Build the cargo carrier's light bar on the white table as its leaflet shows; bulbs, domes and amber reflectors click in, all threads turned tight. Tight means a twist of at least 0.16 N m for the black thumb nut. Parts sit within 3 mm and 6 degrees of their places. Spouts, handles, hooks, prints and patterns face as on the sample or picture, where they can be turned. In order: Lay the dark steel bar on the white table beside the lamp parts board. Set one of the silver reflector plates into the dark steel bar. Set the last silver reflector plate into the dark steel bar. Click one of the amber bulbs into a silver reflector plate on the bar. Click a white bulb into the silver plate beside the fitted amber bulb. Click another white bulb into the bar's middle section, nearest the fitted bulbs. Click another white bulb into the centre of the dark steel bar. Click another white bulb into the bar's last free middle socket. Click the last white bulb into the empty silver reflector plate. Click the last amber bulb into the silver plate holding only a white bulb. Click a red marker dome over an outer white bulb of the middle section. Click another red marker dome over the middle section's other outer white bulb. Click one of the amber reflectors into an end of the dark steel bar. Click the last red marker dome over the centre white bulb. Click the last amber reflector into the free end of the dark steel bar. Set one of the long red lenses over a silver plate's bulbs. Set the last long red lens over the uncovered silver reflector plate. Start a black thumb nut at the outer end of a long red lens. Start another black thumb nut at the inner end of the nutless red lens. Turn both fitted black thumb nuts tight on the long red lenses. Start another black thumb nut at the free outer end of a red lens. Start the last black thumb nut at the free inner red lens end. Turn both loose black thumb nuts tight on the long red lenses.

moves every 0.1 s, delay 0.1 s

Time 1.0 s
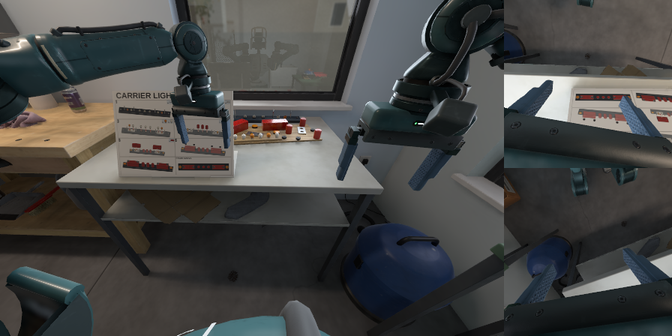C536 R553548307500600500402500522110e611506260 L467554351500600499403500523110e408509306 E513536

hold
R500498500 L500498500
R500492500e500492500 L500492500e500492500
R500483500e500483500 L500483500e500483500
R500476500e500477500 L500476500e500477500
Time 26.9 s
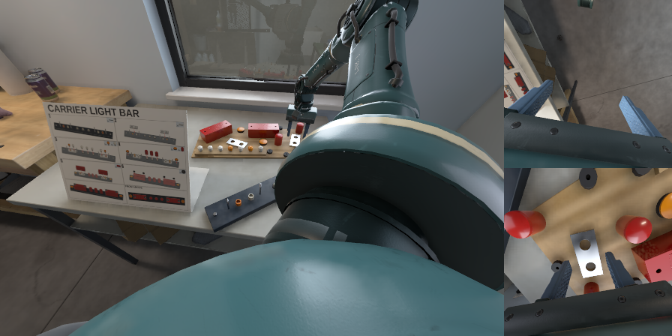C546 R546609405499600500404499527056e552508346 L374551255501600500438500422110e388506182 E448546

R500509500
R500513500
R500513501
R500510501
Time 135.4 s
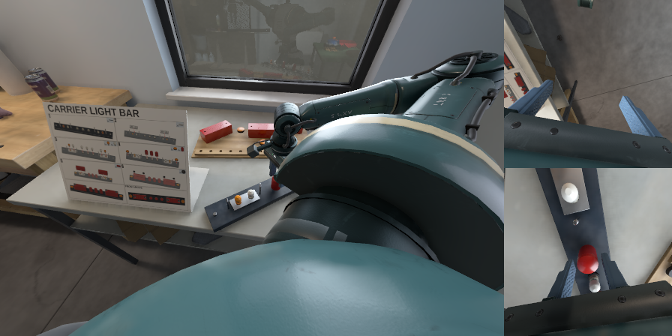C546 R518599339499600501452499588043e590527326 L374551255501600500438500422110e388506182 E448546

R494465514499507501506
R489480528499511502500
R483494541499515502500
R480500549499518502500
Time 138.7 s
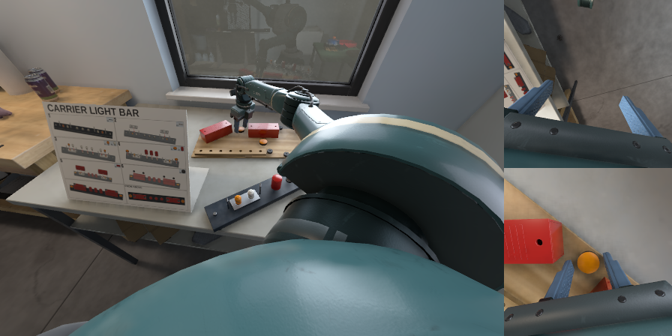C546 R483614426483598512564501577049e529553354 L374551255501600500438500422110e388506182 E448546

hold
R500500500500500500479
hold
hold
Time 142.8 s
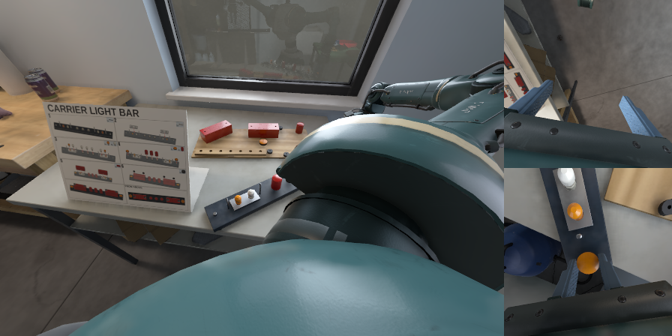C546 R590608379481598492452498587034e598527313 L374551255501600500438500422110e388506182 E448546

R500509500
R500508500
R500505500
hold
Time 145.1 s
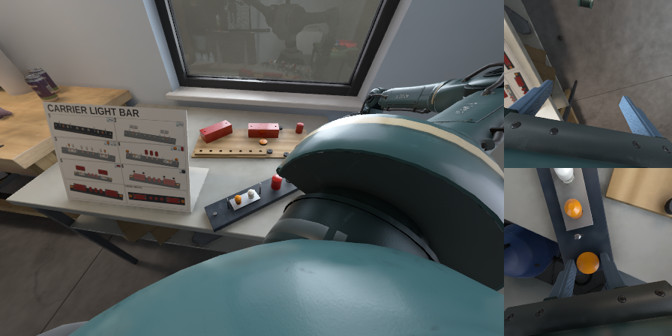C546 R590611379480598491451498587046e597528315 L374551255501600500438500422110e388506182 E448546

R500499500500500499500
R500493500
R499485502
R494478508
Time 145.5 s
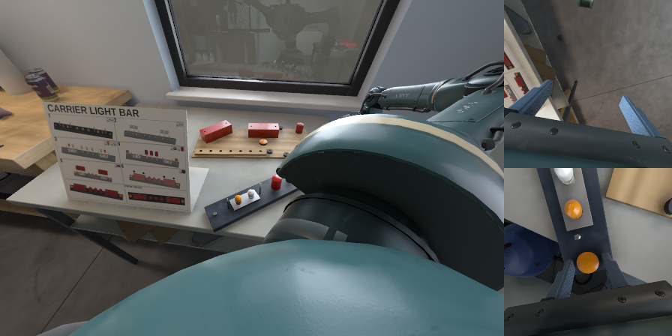C546 R590609379481598491451498587046e597527314 L374551255501600500438500422110e388506182 E448546

R487475516501500498500
R479477526502500497500
R473481533502500496500
R470486537502500496500
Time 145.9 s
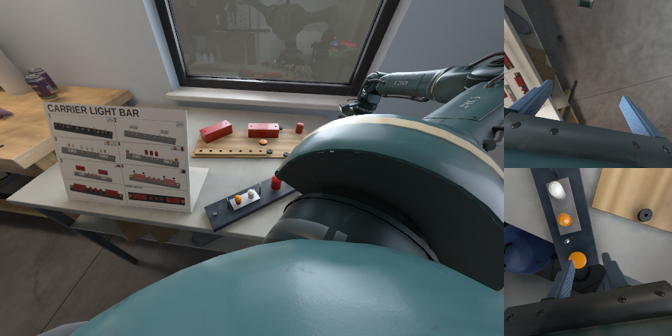C546 R584599387484598493451498587046e594526320 L374551255501600500438500422110e388506182 E448546

R469490539502500496500
R468493540502500496500
R468495541503500495500
R468498541503500495500
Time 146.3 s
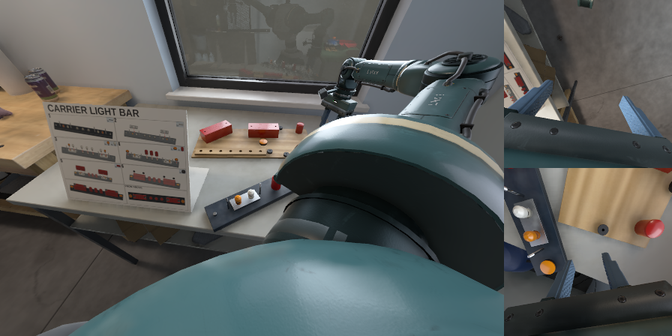C546 R569595405491599496451499587046e584532333 L374551255501600500438500422110e388506182 E448546

R468500540503500495500
R469503538503500496500
R473505534503500496500
R482508523
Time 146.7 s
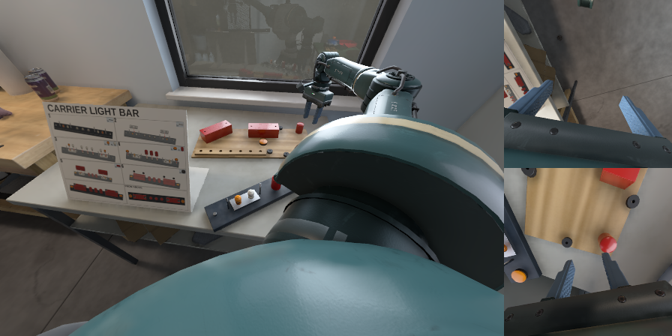C546 R558595419496600499452499587046e566542346 L374551255501600500438500422110e388506182 E448546

R491510511
R499507504501500499500
hold
hold
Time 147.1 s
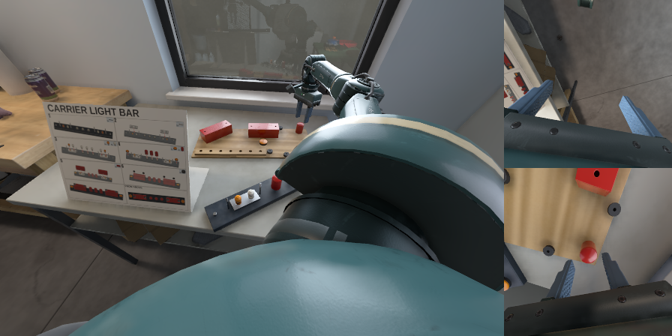C546 R554599423498600500452499587046e561544349 L373551255501600500438500422110e388506182 E448546

hold
R500508500
R500516500
R500522500
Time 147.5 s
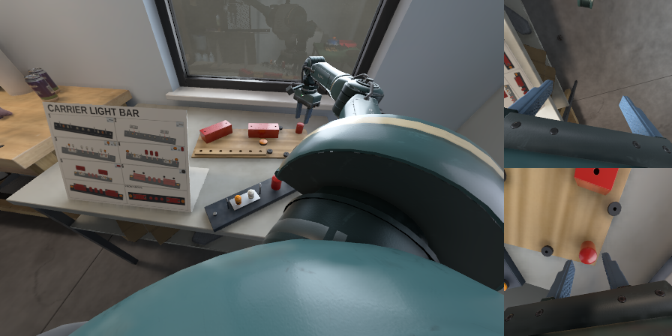C546 R554602424498600500452499587046e561545349 L374551255501600500438500422110e388506182 E448546

R500523500
R500519500
R500513500
hold
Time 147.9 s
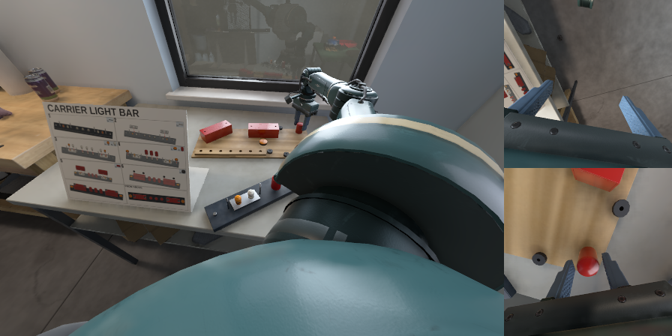C546 R554610424498600500452499587046e560548349 L374551255501600500438500422110e388506182 E448546

R500502500
hold
R500500500500500500480
hold
hold
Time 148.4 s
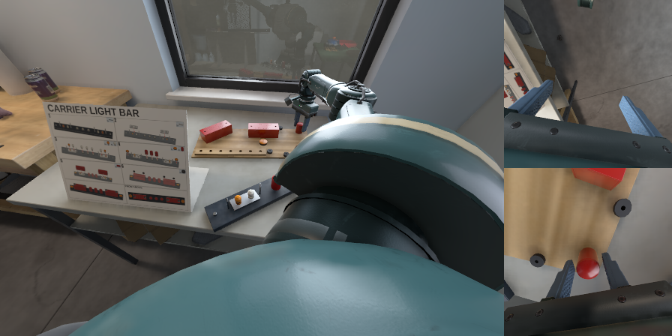C546 R554610424498600500452499587038e560548349 L374551255501600500438500422110e388506182 E448546

hold
hold
R500500500500500500492
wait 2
R500492500
R499484497
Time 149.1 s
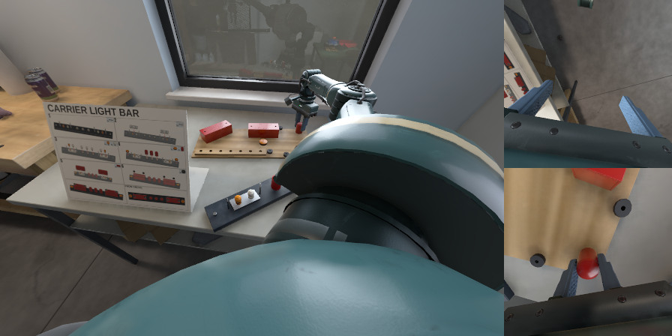C546 R554610424498600500452499587032e560548349 L374551255501600500438500422110e388506182 E448546

R496477489
R494475479
R491476469
R488479461
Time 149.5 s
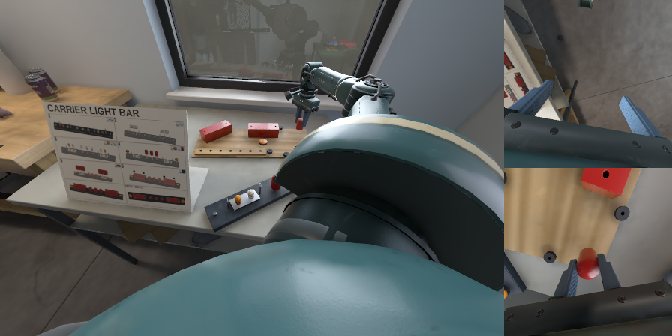C546 R552599416499600501451499587032e572540343 L374551255501600500438500422110e388506182 E448546

R486484454e536473473
R485487450e531477473
R484490448
R484492449
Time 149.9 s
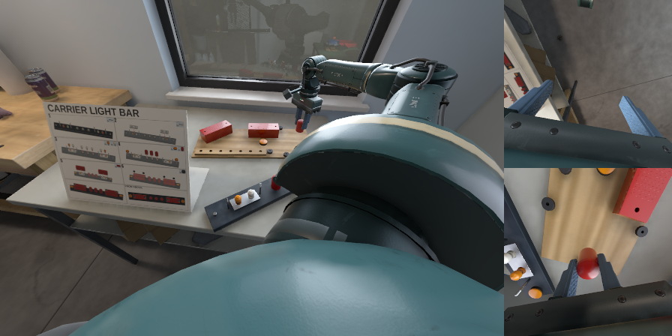C546 R546594399499600501451499587032e585530332 L374551255501600500438500422110e388506182 E448546

R484495449
R484497448
R484499448
R483500448
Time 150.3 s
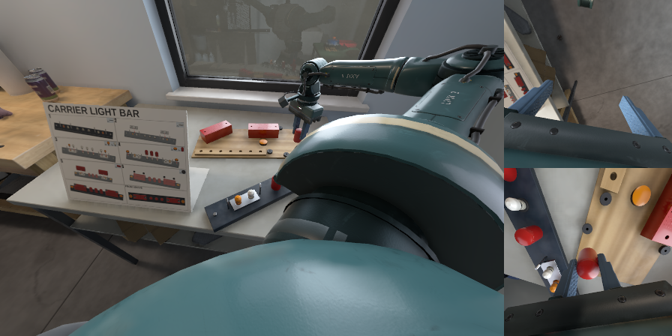C546 R540592377499600501451499587032e592523322 L374551255501600500438500422110e388506182 E448546

R483500448e510493482
R484500449
R485502452
R486505457
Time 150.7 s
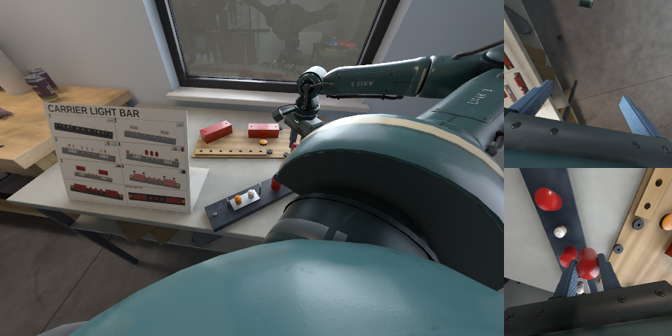C546 R534592356499600501451499587032e596520315 L374551255501600500438500422110e388506182 E448546

R490509471
R495511485
R498507495
R500503499
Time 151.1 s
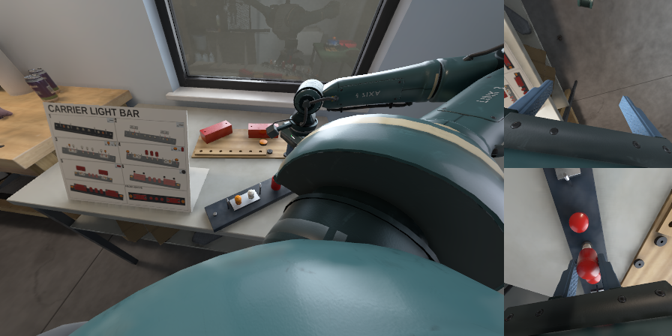C546 R530596345499600500451500587032e596519314 L374551255501600500438500422110e388506182 E448546

R500500500
hold
R500501500
R500507501
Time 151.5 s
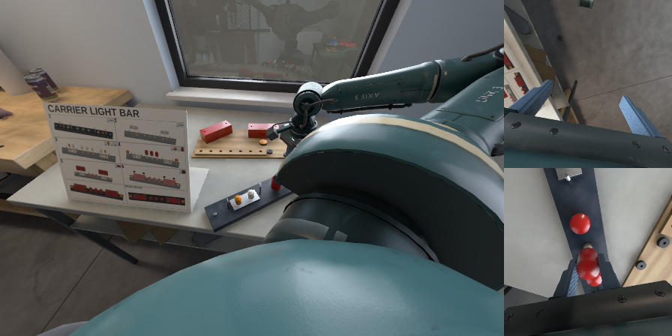C546 R530596345499600500451499587032e596519314 L374551255501600500438500422110e388506182 E448546

R501514501
R501521501
R500524500
R500520500
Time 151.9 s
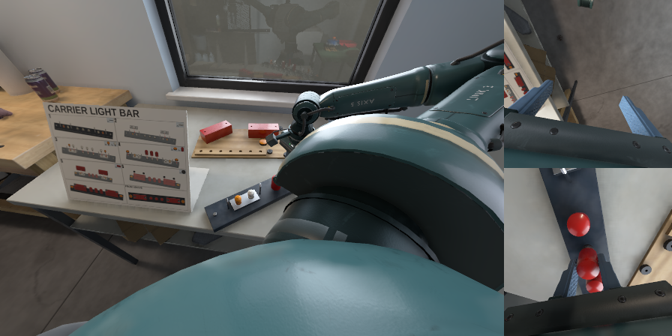C546 R530605345499600500451500587032e594520317 L374551255501600500438500422110e388506182 E448546

R500513500
R500506500
hold
hold
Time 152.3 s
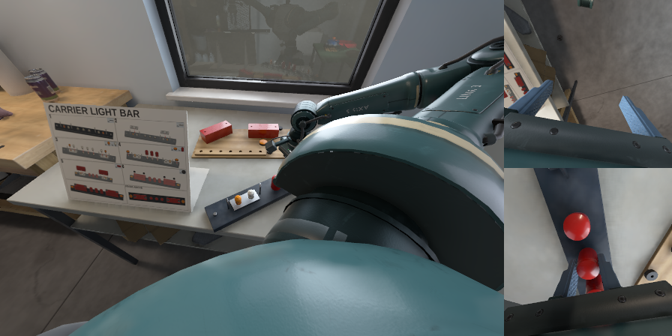C546 R530607346499600500452500587032e594520319 L374551255501600500438500422110e388506182 E448546

R500502499
R500501499
hold
hold
hold
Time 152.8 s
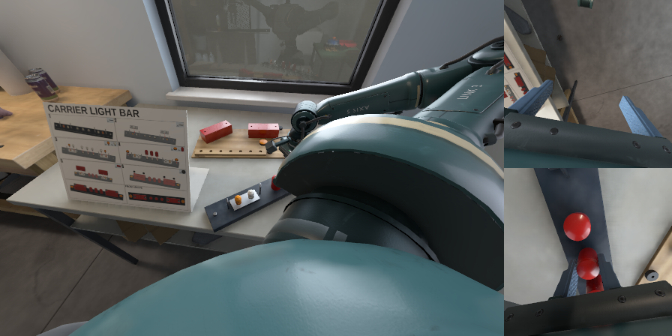C546 R530607345499600500451499587032e594520318 L374551255501600500438500422110e388506182 E448546

R500499499
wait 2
R500501500
R500502500
R500502500
R500501500
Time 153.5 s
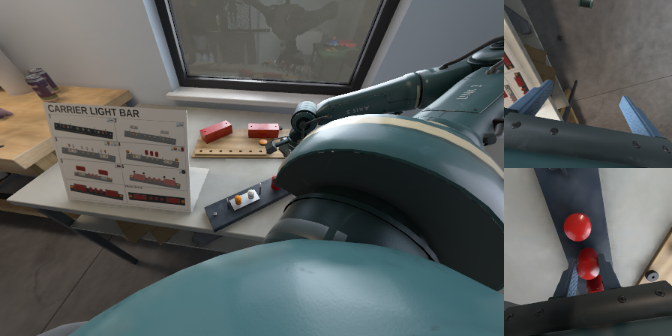C546 R530607345499600500452499587032e594520318 L374551255501600500438500422110e388506182 E448546

hold
hold
R500506500e501505501
R500512500
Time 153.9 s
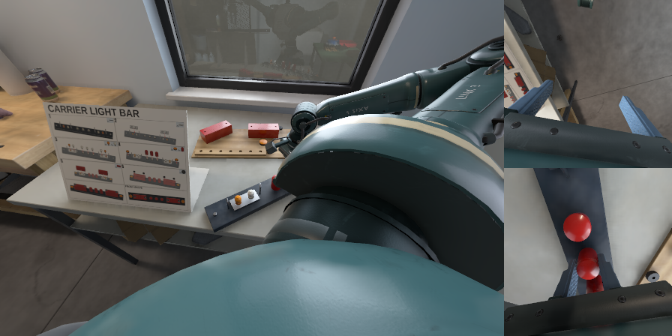C546 R530608345499600500452499587032e594521319 L374551255501600500438500422110e388506182 E448546

R500515500
R500518500
hold
hold
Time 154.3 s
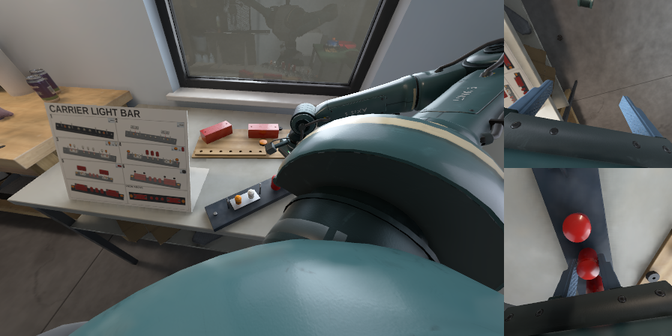C546 R530608346499600501452499588032e593521320 L374551255501600500438500422110e388506183 E448546

R500510500
R500503500
R500500500
R500498500
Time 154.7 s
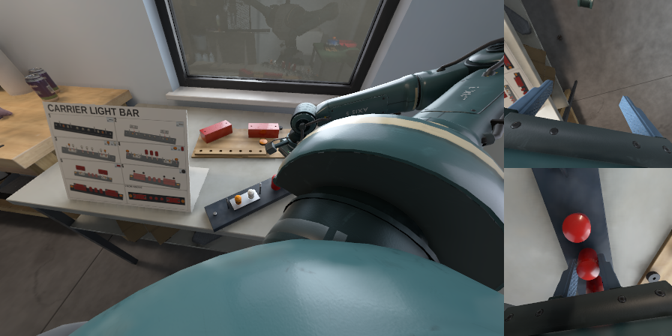C546 R530608345499600501452499588032e594521319 L374551255501600500438500422110e388506182 E448546

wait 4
R500500500500500500500
hold
hold
hold
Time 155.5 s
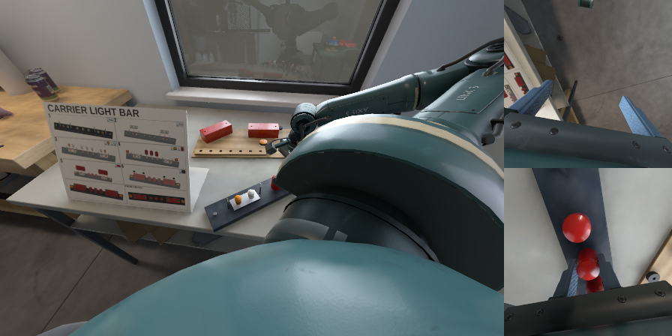C546 R530608345499600501452499587032e594521319 L374551255501600500438500422110e388506182 E448546

R500500500500500500511
hold
hold
hold
R500496500
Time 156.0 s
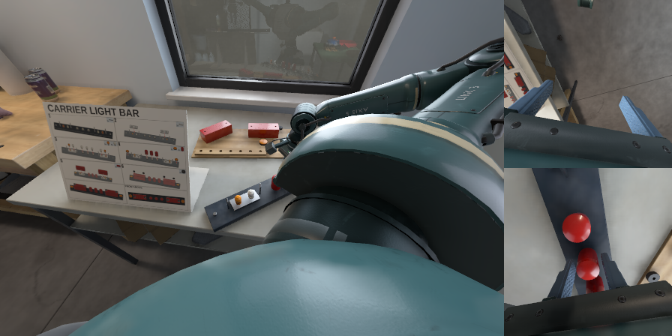C546 R530608345499600501452499587043e594521319 L374551255501600500438500422110e388506182 E448546

R500486500
R499473501499499500500
R498459503499498500500
R497451508500497500506
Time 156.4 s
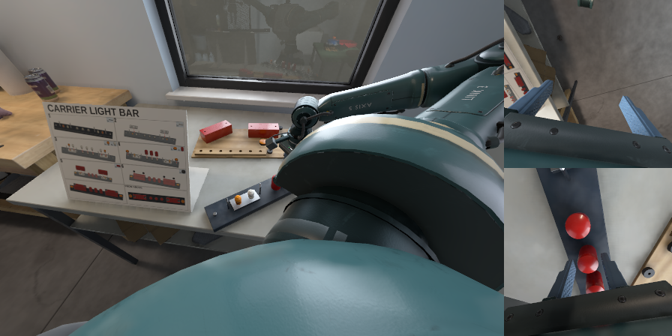C546 R530600346499600500451500587043e595519315 L374551255501600500438500422110e388506182 E448546

R494451516500496500500e501505501
R491460525500495500500e496511513
R488474534500495500500
R485486541500494500500
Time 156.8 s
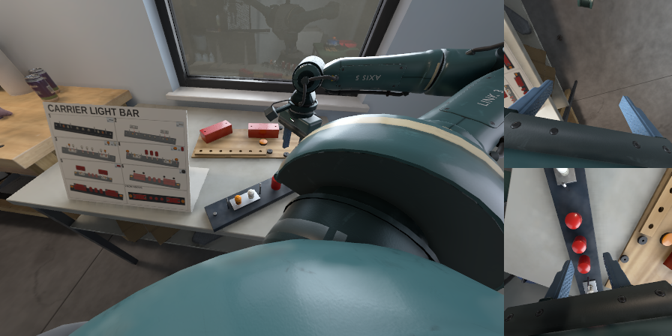C546 R528581353499600500445499584049e594522319 L374551255501600500438500422110e388506182 E448546

R482495548500494500500
R481501552500494500500
R481506552500493500500
R482511549501493500500
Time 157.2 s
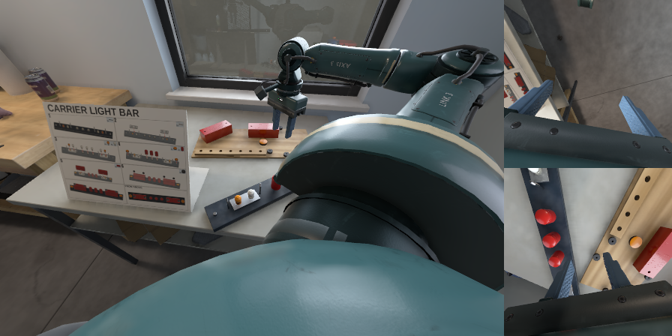C546 R520579373499600499438500579049e582531334 L374551255501600500438500422110e388506182 E448546

R484517546501494500500
R485524543501494499500
R486532540501494499500
R488537533501494500500
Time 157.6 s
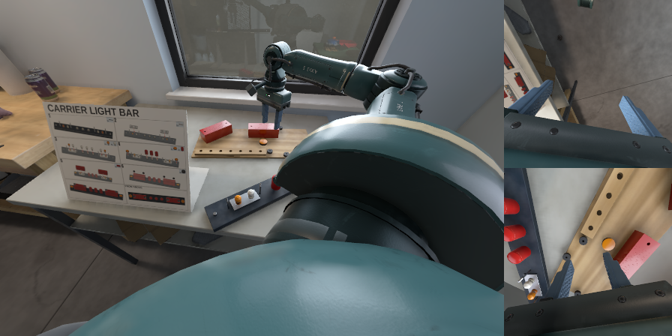C546 R513587392499600499431500573049e569542344 L374551255501600500438500422110e388506182 E448546

R492540525501495500500
R495538516501496500500
R498529508
R500519503501499500500
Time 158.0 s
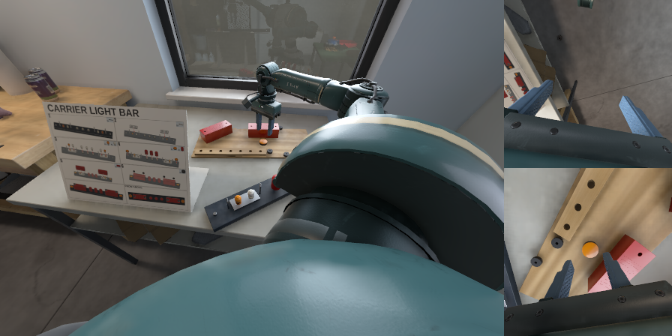C546 R510603401498600499427499568049e563547347 L374551255501600500438500422110e388506182 E448546

R500509501
R500503500
hold
hold
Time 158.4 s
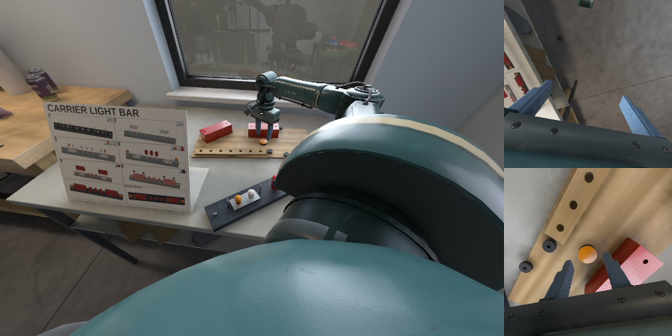C546 R510606401498600500426499568049e563548347 L374551255501600500438500422110e388506182 E448546

R500505500
R500512500
R500517500
R500517500
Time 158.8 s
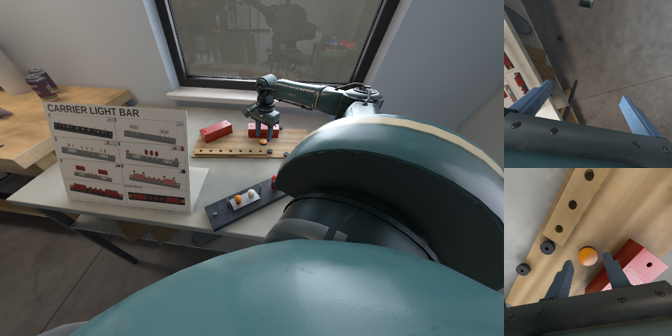C546 R510611401498600500427499568049e563549347 L374551255501600500438500422110e388506182 E448546

R500513500
R500509500
hold
hold
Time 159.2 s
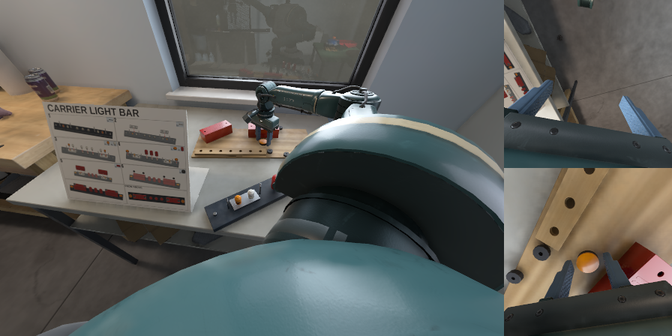C546 R510614401498600500427499568049e562550347 L374551255501600500438500422110e388506182 E448546

R500500500
R500500500500500500479
hold
hold
hold
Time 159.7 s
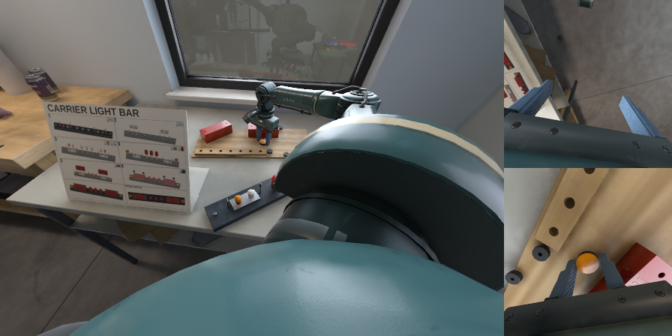C546 R510614401498600500427499568034e562550347 L374551255501600500438500422110e388506182 E448546

hold
R500500500500500500492
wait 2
R500491500
R500481498
R499470493500501500500
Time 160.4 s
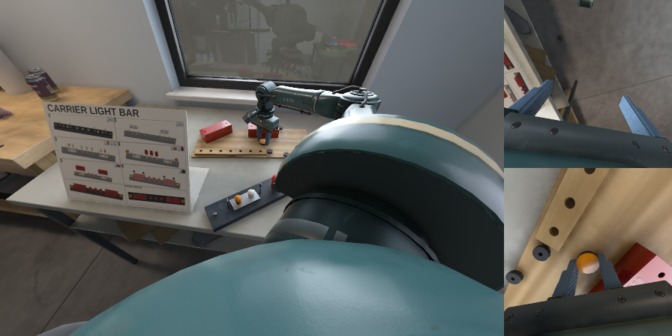C546 R510610401498600500427499568034e563549347 L374551255501600500438500422110e388506182 E448546

R498464487500502500500
R496463479500503500500
R495465470500504500500
R493471462500504500500
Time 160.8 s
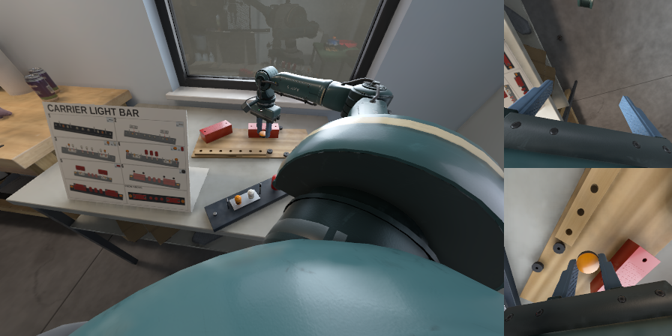C546 R509597394498600500429499570034e568543345 L374551255501600500438500422110e388506182 E448546

R491477458499504500500
R488486453499504500500
R486492451499504500500
R484497448499504500500
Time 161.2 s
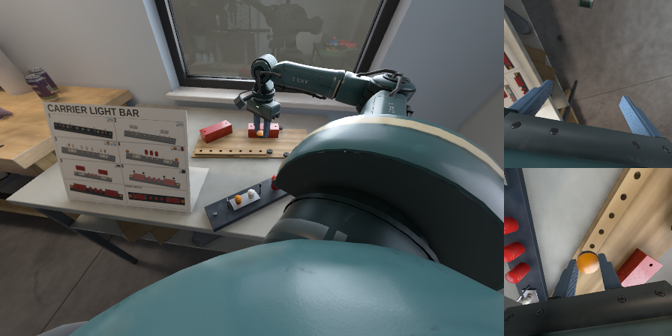C546 R505589376499600501433499574034e573539342 L374551255501600500438500422110e388506182 E448546

R481499446499505500500
R479500446499505500500
R477500447499505500500
R475500449500505500500
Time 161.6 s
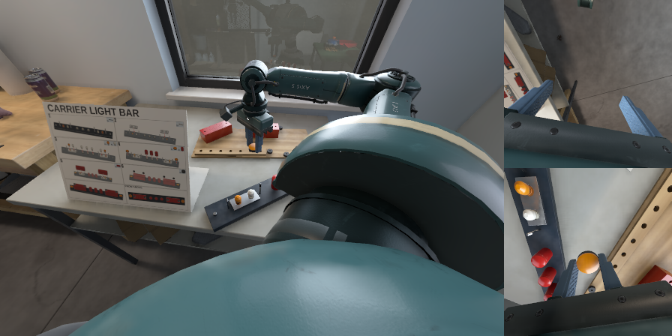C546 R497588354499600500438499578034e571541344 L374551255501600500438500422110e388506182 E448546

R473500450500505500500e472518515
R471500450499504500500e464519517
R470500452499504500500
R470501454500505500500
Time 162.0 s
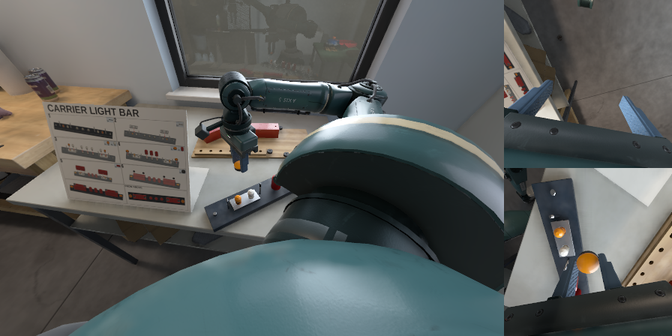C546 R486588333500600500443500582034e556549350 L373550255501600500438500422110e388505182 E448546

R470503458500505500500e448518511
R474511465499504500500e456511506
R479521473499504501500
R484533481500503501500
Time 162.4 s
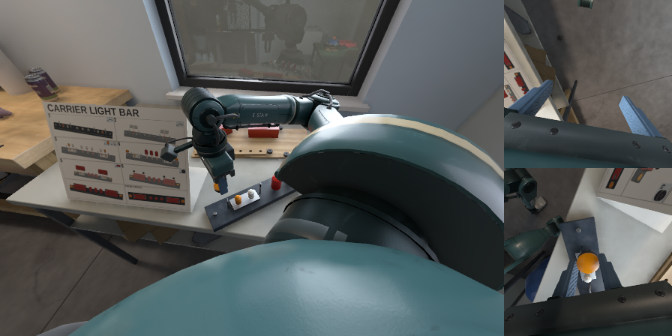C546 R474593316500600500449500586034e537556353 L374551255501600500438500422110e389506182 E448546

R489540486500503500500
R495535493
R499524497
R500511500
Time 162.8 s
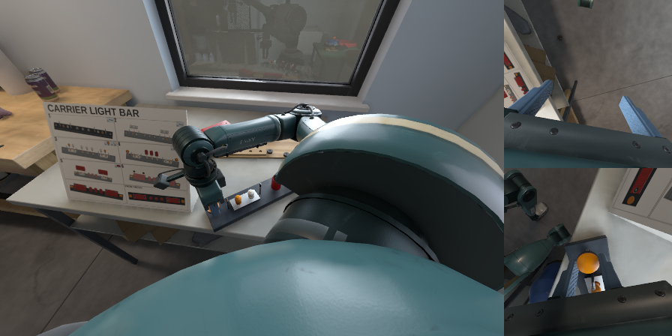C546 R471606312500600500452500587034e534563351 L374551255501600500438500422110e389506182 E448546

R500503500
hold
hold
R500503500
R500507500
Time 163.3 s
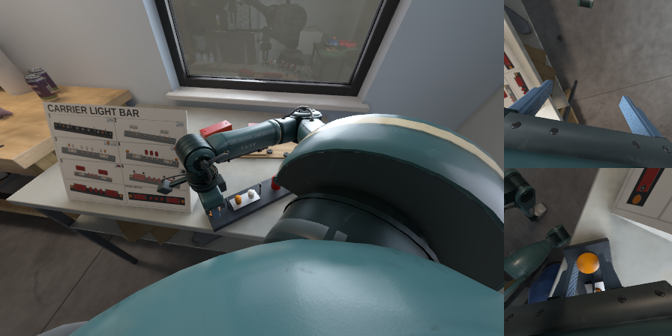C546 R471608312500600500452500587034e534563351 L374551255501600500438500422110e388506182 E448546

R500509500
R500508500
R500505500
hold
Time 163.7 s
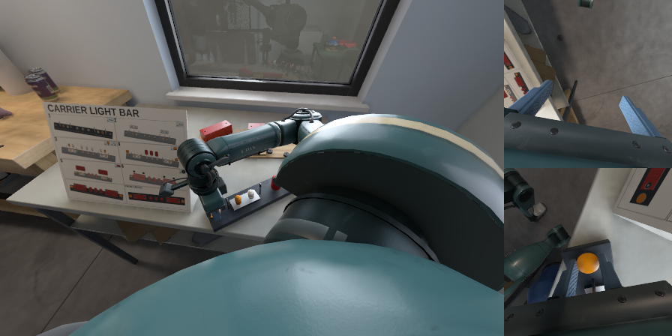C546 R471611312500600500452500587034e535564351 L374551255501600500438500422110e388506182 E448546

hold
hold
R500506500
R500511500
R500514500
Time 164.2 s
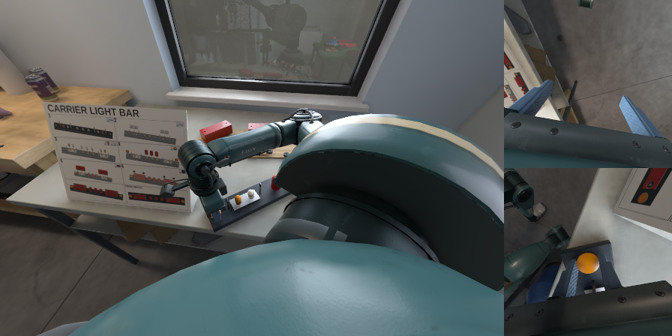C546 R471612312500600500452500587034e535565351 L373551255501600500438500422110e388506182 E448546

R500518500
hold
R500517500
R500510500
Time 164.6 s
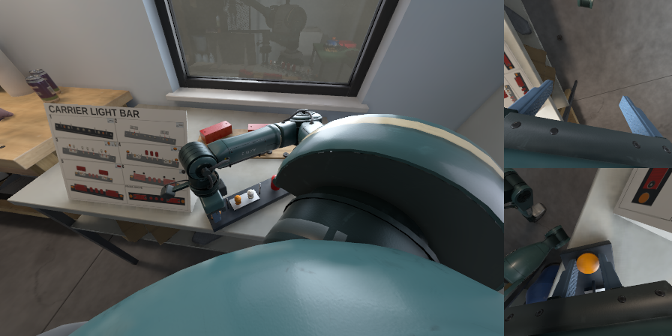C546 R470612313499600501451499587034e535565351 L373551255500600500438500422110e388506183 E448546

R500504500
R500500500
R500498500
hold
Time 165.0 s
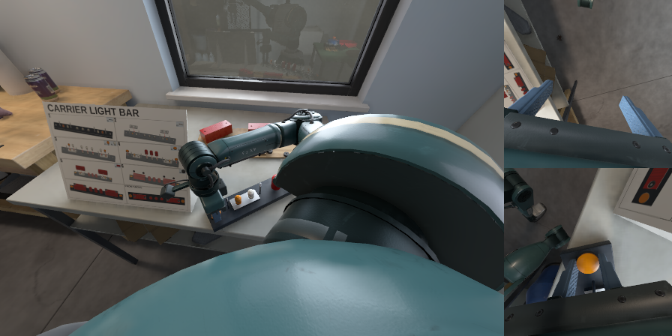C546 R471612312499600500451499587034e535565350 L374551255501600500438500422110e388506182 E448546

hold
hold
hold
R500500500500500500500
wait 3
R500500500500500500511
hold
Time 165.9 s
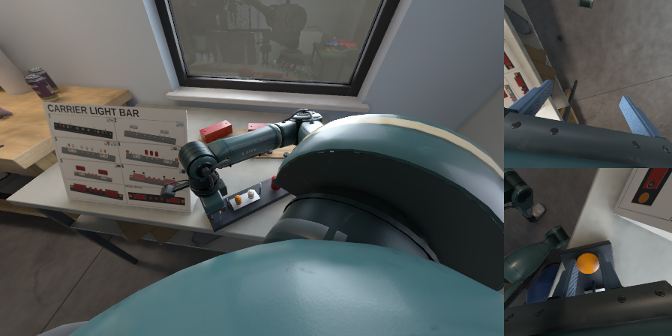C546 R471612312499600501452499587040e535565350 L374551255501600500438500422110e388506182 E448546

hold
hold
R500496500
R500487500
